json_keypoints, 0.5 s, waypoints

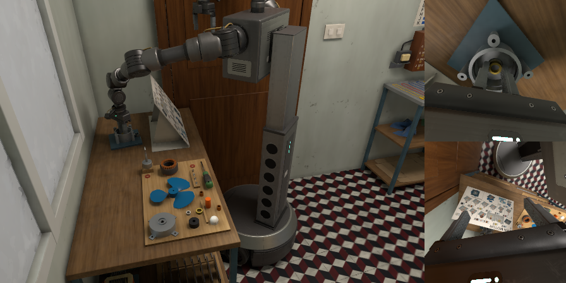R 311 45 534, -1 0 -100, -97 24 1, 110. L 591 424 52, 0 0 -100, 99 -14 0, 25. Base. Camera -556 1379 842, 45 -73 -52, -85 -52 -2
{"right": {"points": [311.8, 45.3, 653.7, 373.8, 29.2, 533.2, 247.6, 60.5, 534.3]}, "left": {"points": [591.4, 423.7, 171.8, 613.4, 421.1, 51.8, 569.1, 427.2, 51.9]}, "base": [0.0, 0.0, 0.000]}

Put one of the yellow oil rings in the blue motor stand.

{"right": {"points": [311.9, 45.4, 653.7, 373.8, 29.3, 533.1, 247.7, 60.6, 534.2]}, "left": {"points": [591.6, 424.4, 168.6, 611.1, 421.7, 48.5, 571.6, 427.1, 48.6]}, "base": [0.1, 0.0, 0.000]}
